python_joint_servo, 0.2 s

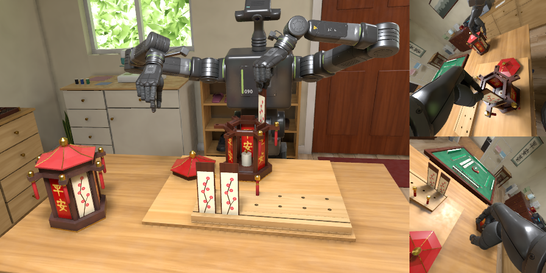R joints 123 66 -95 108 -100 76 -137, 510 -314 289, 6 0 -100, 100 1 6, 19, tips 15 23 124, 15 71 126, 7 43 74, -10 40 66, -22 39 60. L joints 125 42 -87 119 100 -62 32, 387 28 318, 6 -7 -100, -61 79 -9, 0, tips 15 -39 124, 16 -52 126, 7 -45 63, -10 -42 56, -22 -42 51. Torso joints 241. Base. Camera 1505 74 589, -91 -21 -37, -20 98 -6
right.servo_j([2.149, 1.149, -1.653, 1.876, -1.744, 1.330, -2.397])
right.gripper.move(0.019)
right.move_thumb(0.015, 0.023, 0.124)
right.move_index(0.015, 0.071, 0.126)
right.move_middle(0.007, 0.043, 0.074)
right.move_ring(-0.010, 0.040, 0.066)
right.move_little(-0.022, 0.039, 0.060)
left.servo_j([2.188, 0.727, -1.517, 2.082, 1.745, -1.074, 0.561])
left.gripper.move(0.000)
left.move_thumb(0.015, -0.039, 0.124)
left.move_index(0.016, -0.052, 0.126)
left.move_middle(0.007, -0.045, 0.063)
left.move_ring(-0.010, -0.042, 0.056)
left.move_little(-0.022, -0.042, 0.051)
torso.move(0.241)
base.move(0.000, 0.000, 0.000)

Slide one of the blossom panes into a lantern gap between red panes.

right.servo_j([2.148, 1.150, -1.654, 1.877, -1.745, 1.329, -2.396])
right.move_index(0.014, 0.070, 0.126)
right.move_middle(0.006, 0.043, 0.074)
right.move_little(-0.021, 0.039, 0.060)
left.servo_j([2.121, 0.746, -1.582, 2.165, 1.613, -0.998, 0.625])
left.move_thumb(0.016, -0.052, 0.119)
left.move_index(0.019, -0.040, 0.120)
left.move_ring(-0.011, -0.042, 0.056)
